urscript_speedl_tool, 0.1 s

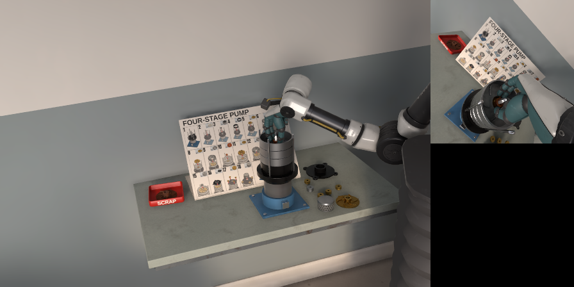R 144 630 1338, 0 100 0, -45 0 90, 26, tips 15 26 124, 24 67 126, 6 67 125, -10 40 64, -22 40 56. Base. Camera 880, -4 43 90, 100 9 0

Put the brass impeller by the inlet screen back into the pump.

speedl(in_tool([0.002, 0.004, -0.041, 0.01, 0.00, -0.18]), a=5)
rq_move(185)
set_thumb([0.000, 0.000, 0.000])
set_index([0.000, 0.000, 0.000])
set_middle([0.000, 0.000, 0.000])
set_ring([0.001, -0.001, 0.016])
set_little([0.000, 0.000, 0.000])
set_base([0.000, 0.000, 0.00])
